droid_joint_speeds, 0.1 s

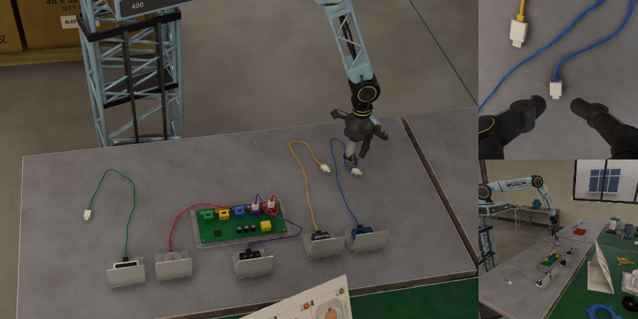R joints -36 73 7 83 -31 18 -48, 639 483 69, 14 5 -99, -43 90 -2, 30, tips 0 -28 176, 30 122 159, 0 26 178, -30 123 159. Torso joints 780. Camera 1680 -547 1569, -59 33 -74, 45 89 4

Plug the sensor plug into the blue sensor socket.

[0.21, 0.26, 0.29, -0.35, 0.02, 0.40, -0.35, 0.80, 0.000, 0.000, 0.000, 0.000, 0.000, 0.000, 0.000, 0.000, 0.000, 0.000, 0.000, 0.000, 0.001]
